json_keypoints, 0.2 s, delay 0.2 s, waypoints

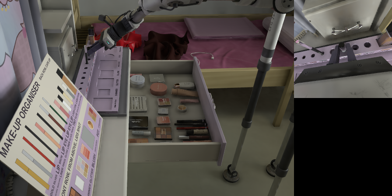R 881 -339 197, 80 -13 -58, -16 -99 -1, 22. Base. Camera 884 899 804, -17 -80 -58, -98 20 2
{"arm": {"points": [785.0, -323.7, 266.9, 884.5, -318.4, 196.9, 877.7, -359.4, 196.5]}, "base": [0.0, 0.0, 0.000]}

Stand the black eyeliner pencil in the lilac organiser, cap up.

{"arm": {"points": [778.3, -320.7, 272.9, 878.4, -317.1, 203.5, 871.2, -358.0, 203.5]}, "base": [0.0, -0.1, 0.001]}
